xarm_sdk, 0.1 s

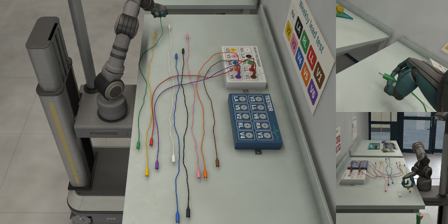R 268 492 909, 4 33 -94, 100 6 6, 1, tips 15 29 90, 15 48 91, 5 38 53. Base. Camera 333 -1155 1917, -1 69 -72, 100 1 -1
arm.set_servo_cartesian([268.2, 492.4, 909.1, 176.1, -18.9, 94.8])
arm.set_gripper_position(15)
arm.move_thumb(14.9, 28.7, 90.0)
arm.move_index(15.4, 48.0, 91.4)
arm.move_middle(5.2, 37.5, 53.3)
base.move(0.0, 0.0, 0.0)

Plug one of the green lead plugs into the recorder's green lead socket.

arm.set_servo_cartesian([326.9, 438.6, 919.9, 173.7, -8.1, 98.9])
arm.set_gripper_position(0)
arm.move_thumb(16.0, 36.9, 86.5)
arm.move_index(17.3, 40.0, 86.5)
arm.move_middle(5.2, 37.5, 53.2)
base.move(0.1, 0.1, 0.0)
